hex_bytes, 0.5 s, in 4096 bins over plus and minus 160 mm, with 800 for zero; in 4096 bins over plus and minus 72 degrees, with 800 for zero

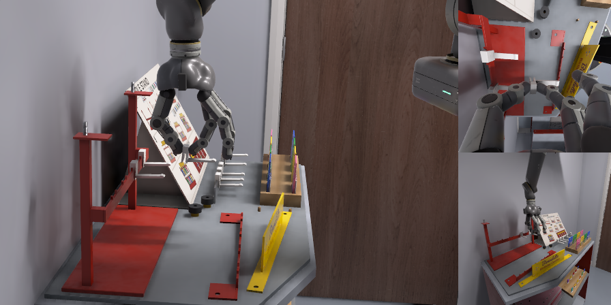R -68 362 1360, 5 100 0, 100 -5 -6, 8, tips 0 -20 174, 30 80 178, 0 11 178, -30 80 178. Base. Camera 564, 1 27 96, 100 -4 0

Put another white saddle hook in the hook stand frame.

3455B878B800800800FFF800800800800800800800800800800800800800800800
